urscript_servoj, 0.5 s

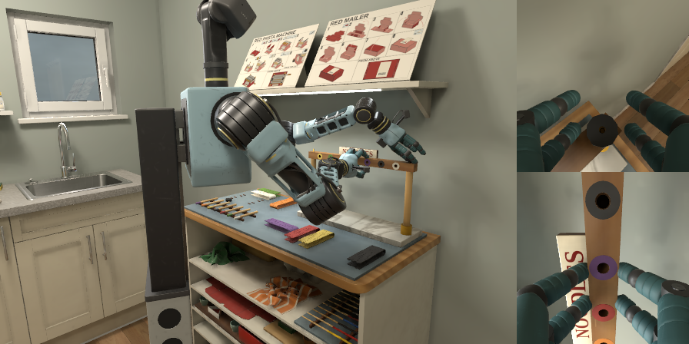R joints 42 -3 -66 75 -46 -34 -100, 600 185 1146, 86 50 1, 1 0 -100, 21, tips 19 -18 131, 19 19 131, -19 19 131, -19 -18 131. L joints 68 14 -55 75 33 -69 125, 697 34 1188, 73 -19 -66, -25 -97 0, 43, tips 19 30 131, 19 -29 131, -19 -30 131, -19 30 131. Torso joints 841. Base. Camera -85 -911 1368, 25 95 -20, 96 -26 -2
servoj([0.7261, -0.0610, -1.1471, 1.3049, -0.8078, -0.5975, -1.7433]) # right
rq_move(208) # right
set_thumb([0.019, -0.018, 0.131]) # right
set_index([0.019, 0.019, 0.131]) # right
set_middle([-0.019, 0.019, 0.131]) # right
set_ring([-0.019, -0.018, 0.131]) # right
servoj([1.1844, 0.2369, -0.9628, 1.3102, 0.5698, -1.2106, 2.1745]) # left
rq_move(158) # left
set_thumb([0.019, 0.030, 0.131]) # left
set_index([0.019, -0.029, 0.131]) # left
set_middle([-0.019, -0.030, 0.131]) # left
set_ring([-0.019, 0.030, 0.131]) # left
set_torso([0.841])
set_base([0.000, 0.000, 0.0000])

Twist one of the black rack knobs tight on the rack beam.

servoj([0.7268, -0.0619, -1.1496, 1.2984, -0.8028, -0.5964, -1.7462]) # right
rq_move(241) # right
set_thumb([0.019, 0.012, 0.116]) # right
set_index([0.019, -0.026, 0.099]) # right
set_middle([-0.019, -0.026, 0.099]) # right
set_ring([-0.019, 0.028, 0.092]) # right
servoj([1.2677, 0.0214, -1.0535, 1.1063, 0.2583, -1.4669, 2.6676]) # left
set_thumb([0.019, 0.029, 0.131]) # left
set_index([0.019, -0.030, 0.131]) # left
set_middle([-0.019, -0.029, 0.131]) # left
set_torso([0.840])
set_base([0.000, 0.000, -0.0001])
